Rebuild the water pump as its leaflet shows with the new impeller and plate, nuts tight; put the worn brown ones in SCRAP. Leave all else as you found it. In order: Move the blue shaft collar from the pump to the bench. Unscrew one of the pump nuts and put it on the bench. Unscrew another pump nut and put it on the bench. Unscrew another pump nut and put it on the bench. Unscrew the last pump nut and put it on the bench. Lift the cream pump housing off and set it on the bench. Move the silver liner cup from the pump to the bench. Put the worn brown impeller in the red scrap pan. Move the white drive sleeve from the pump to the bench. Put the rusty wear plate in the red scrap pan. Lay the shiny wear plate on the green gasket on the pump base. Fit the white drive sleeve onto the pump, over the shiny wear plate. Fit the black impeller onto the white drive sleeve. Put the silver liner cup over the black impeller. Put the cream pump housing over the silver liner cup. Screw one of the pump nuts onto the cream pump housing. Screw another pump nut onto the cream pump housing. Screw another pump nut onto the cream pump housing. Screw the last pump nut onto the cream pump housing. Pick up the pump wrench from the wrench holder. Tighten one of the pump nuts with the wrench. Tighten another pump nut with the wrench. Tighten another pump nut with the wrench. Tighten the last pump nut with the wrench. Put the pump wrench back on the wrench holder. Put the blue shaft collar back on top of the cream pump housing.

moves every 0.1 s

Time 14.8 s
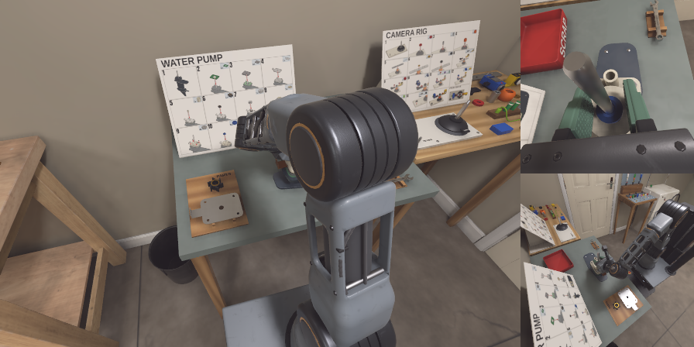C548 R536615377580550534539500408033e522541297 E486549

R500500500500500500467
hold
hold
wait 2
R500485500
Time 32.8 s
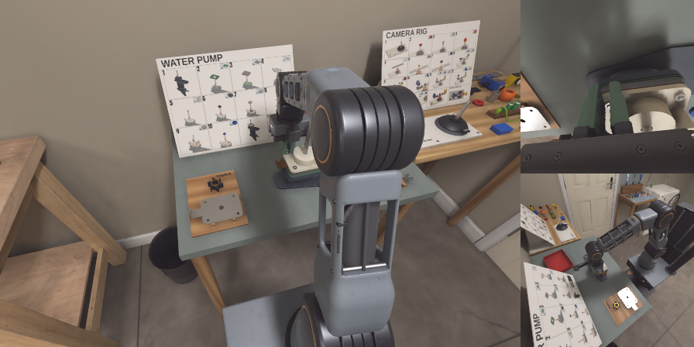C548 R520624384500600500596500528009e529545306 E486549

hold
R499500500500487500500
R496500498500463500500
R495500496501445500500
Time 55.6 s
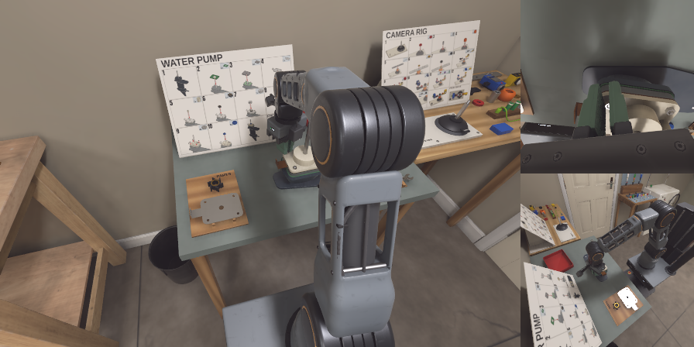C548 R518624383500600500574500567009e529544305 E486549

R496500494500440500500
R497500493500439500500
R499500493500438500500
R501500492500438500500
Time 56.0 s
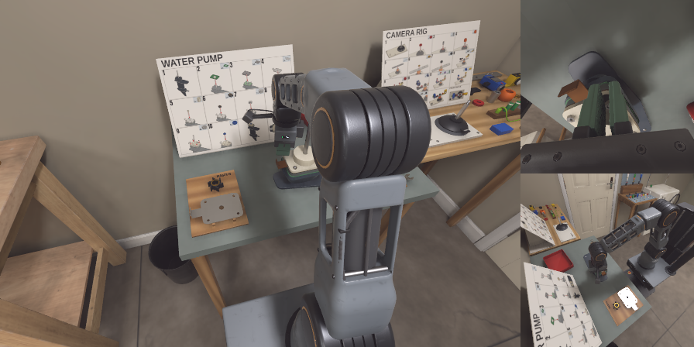C548 R517624380500600501495499600009e529543303 E486549

R502500493500440500500
R503500494499446499500
R503500496499455499510
R502500498500474500506
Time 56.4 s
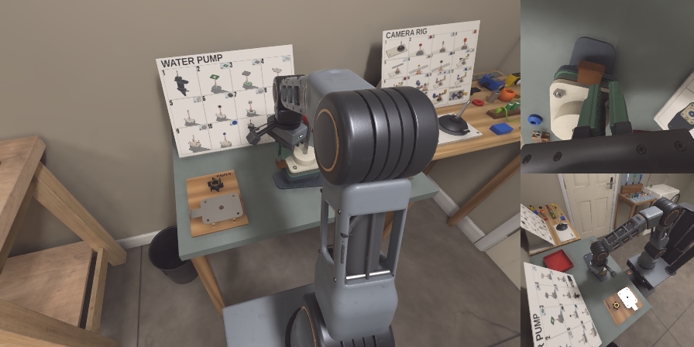C548 R518624378500600500430500572009e529542301 E486549

R501500500500490500500
hold
hold
hold
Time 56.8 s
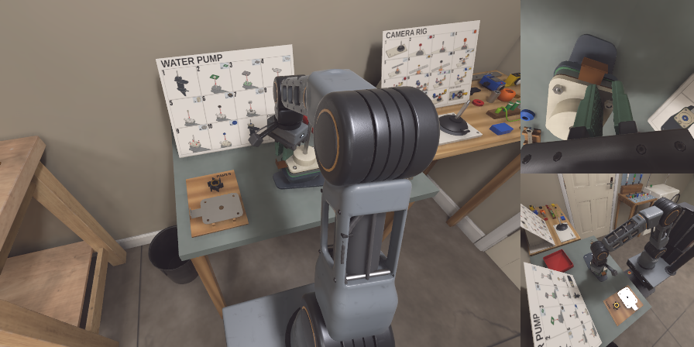C548 R518624378500600500428500569015e529542301 E486549

R500500500500505500500
R499500502500525500500
R497500505500547500500
R497500507500559500500
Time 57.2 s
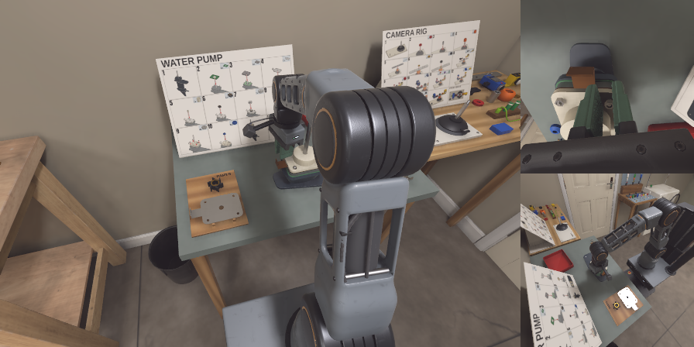C548 R518624379500600500465500594015e529542302 E486549

R498500507500561500500
R500499507500562500500
R502500507500562500500
R504500507500561500500
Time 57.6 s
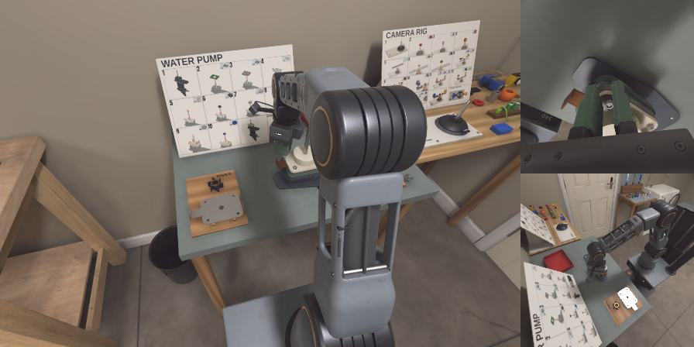C548 R518624382500600500551500586015e529544304 E486549

R505500506500560500500
R505500504500554500500
R505500503501545500485
R503500501501527500500
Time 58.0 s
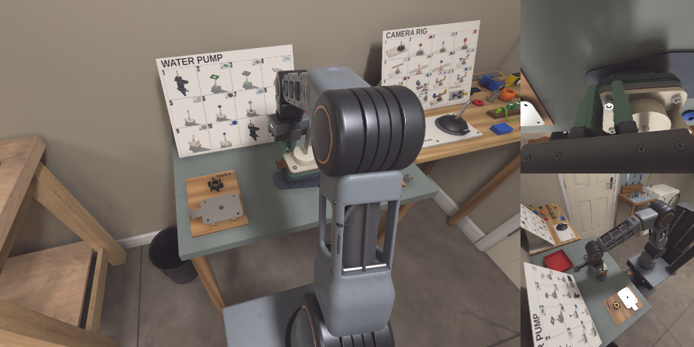C548 R520624384500600500595500531015e529544305 E486549

R501500500500510500500
hold
hold
hold
R499500500500495500500
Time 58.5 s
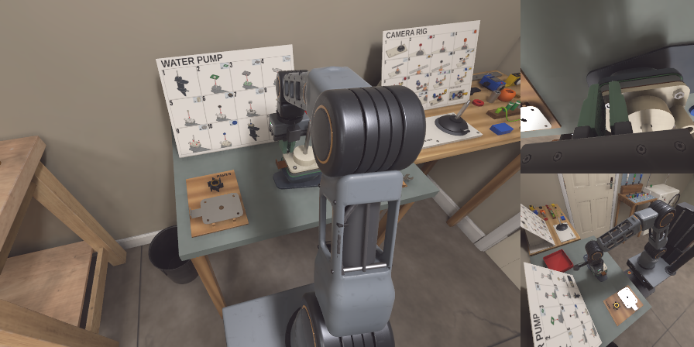C548 R520624384500600500596500527009e530544305 E486549

R497500499500475500500
R495500497500453500500
R495500496500441500500
R495500494500439500500
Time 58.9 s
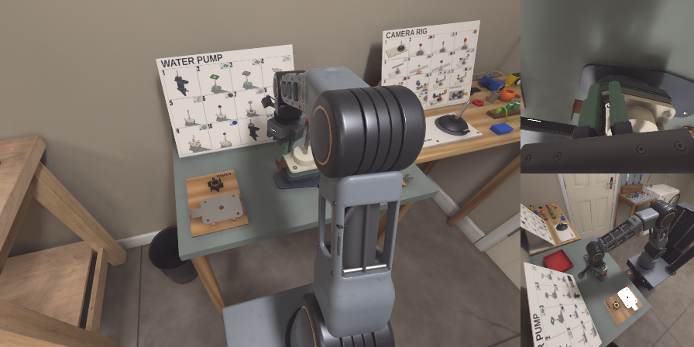C548 R518624383500600500566500575009e529544305 E486549

R497500493500439500500
R498500493500439500500
R500500493500439500500
R502500493500440500500
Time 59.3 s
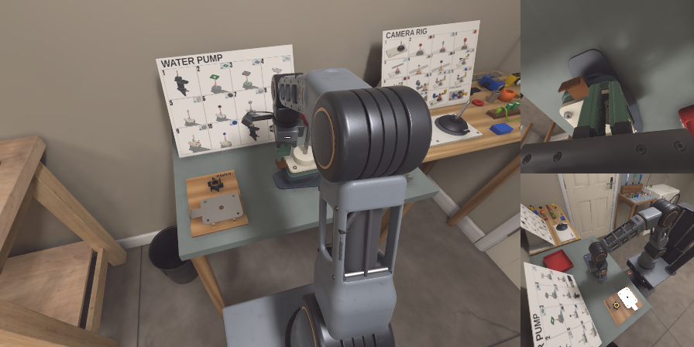C548 R517624380500600500484500599009e529543302 E486549

R503500494499446500500
R503500495499455500500
R502500498500473500500
R501500499
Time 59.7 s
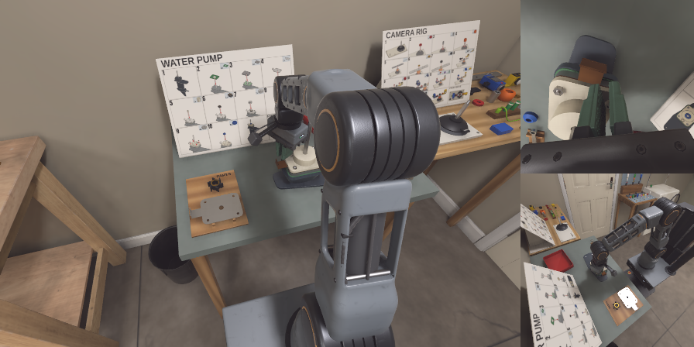C548 R518624378500600500429500570009e529542301 E486549

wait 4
R500501500
hold
hold
R500501500500500500510
R500501500500500500506
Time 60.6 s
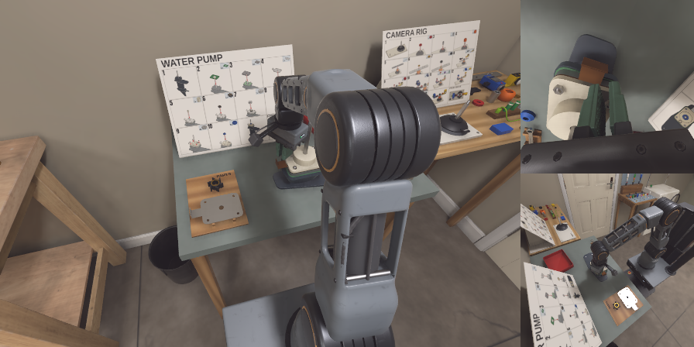C548 R518624378500600500428500570009e529542300 E486549

hold
hold
hold
hold
R499500501500513500500
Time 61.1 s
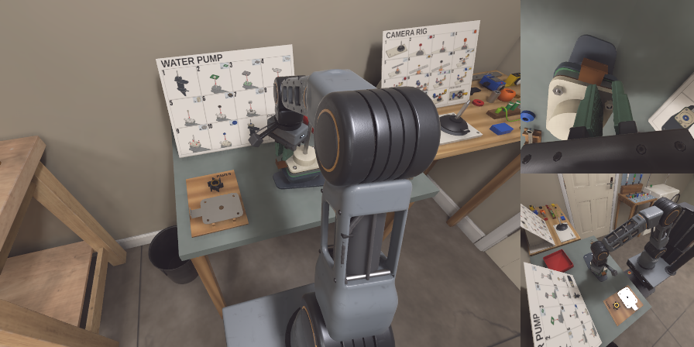C548 R518624378500600500428500570015e529542301 E486549

R498500504500537500500
R497500506500554500500
R498500507500560500500
R499499508500561500500
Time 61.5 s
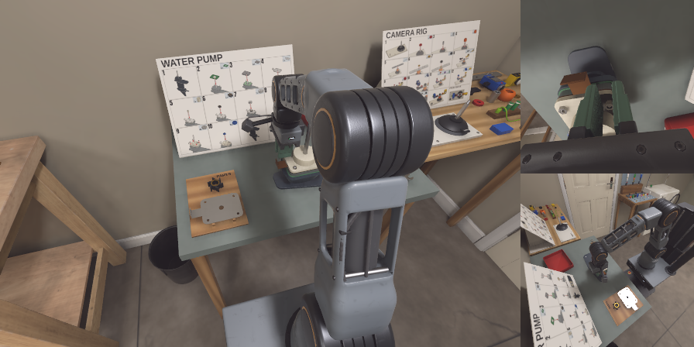C548 R518624380500600500487500599015e529543302 E486549

R501499508500562500500
R503500507500562500500
R504500506500561500500
R505500505500557500500
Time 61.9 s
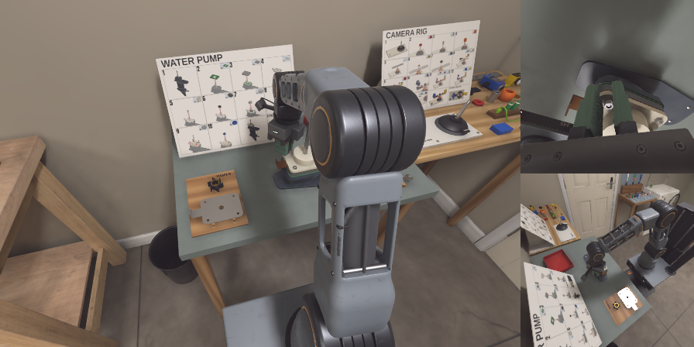C548 R518624383500600500569500573015e529544305 E486549

R505500504500551500500
R504500502500536500485
R502500500500517500500
hold
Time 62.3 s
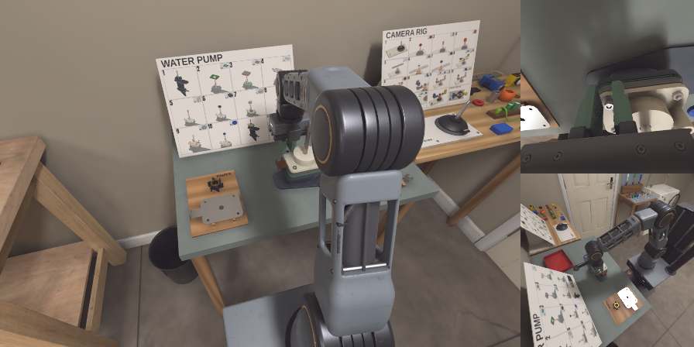C548 R520624384500600500596500528015e529544306 E486549

R500500500
R500500500500500500500
hold
R499500500500487500500
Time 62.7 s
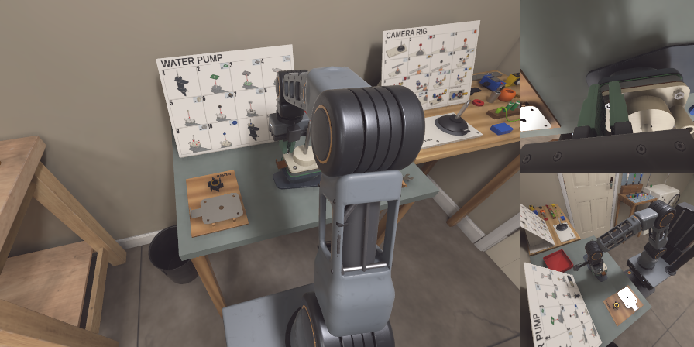C548 R520624384500600500596500528009e529544306 E486549

R496500498500463500500
R495500496501445500500
R495500495500439500500
R496500494500439500500
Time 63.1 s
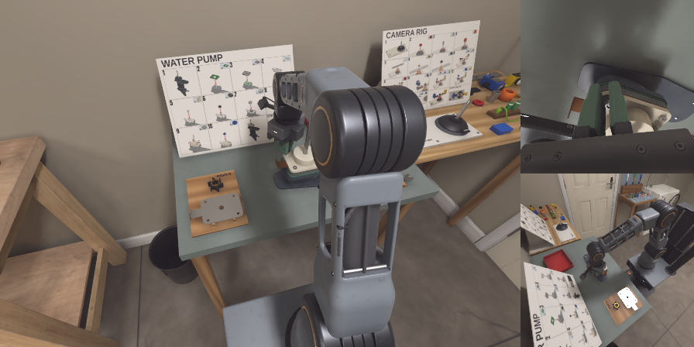C548 R518624382500600500558499582009e529544305 E486549

R498500493500439500500
R499500493500439500500
R501500493499439500500
R502500493499442500500
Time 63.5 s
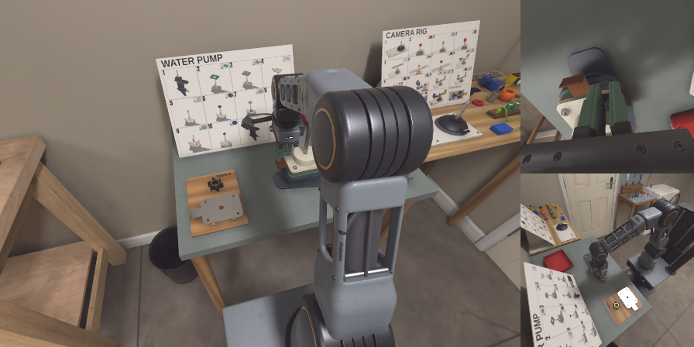C548 R517624379500600500473500596009e529543302 E486549

R503500495500449500500
R503500496500464500510
R502500498500483500506
hold
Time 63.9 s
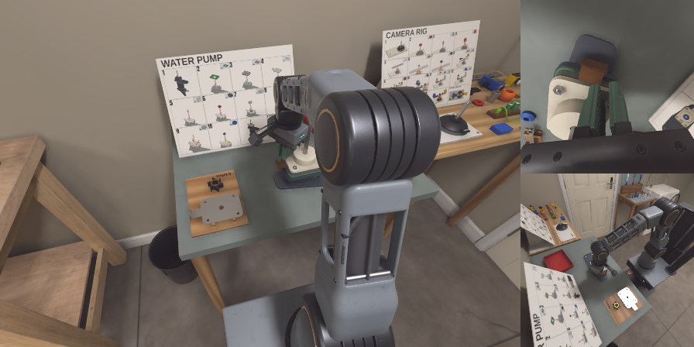C548 R518624378500600500428500569010e529542300 E486549

R500500500
R500500501499514500500
R498500504500537500500
R497500506500554500500
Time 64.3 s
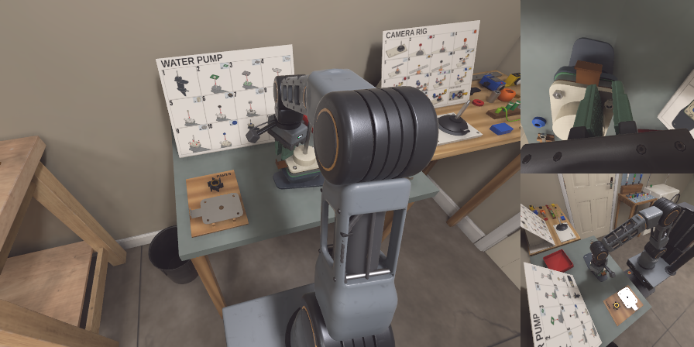C548 R518624378500600500446500584015e529542301 E486549

R497500507500561500500
R499500508500562500500
R501500507500561500500
R503500507500561500500
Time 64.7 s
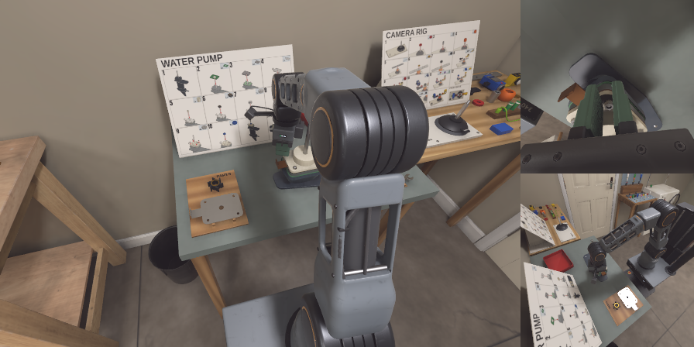C548 R518624381500600500531500595015e529544304 E486549

R504500506500562500500
R505500505500558500500
R505500503500550500500
R504500502500536500485
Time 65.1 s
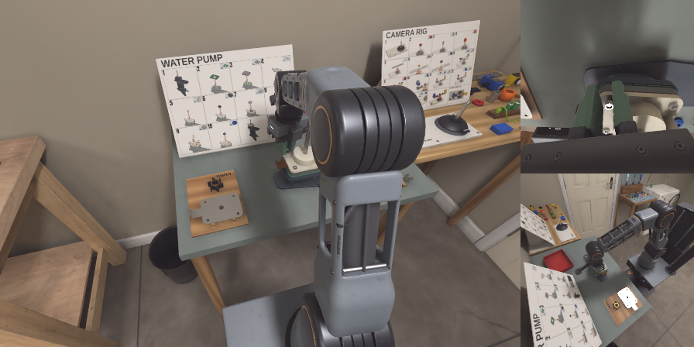C548 R519624383500600500591500542015e529544305 E486549

R502500501500518500500
hold
hold
hold
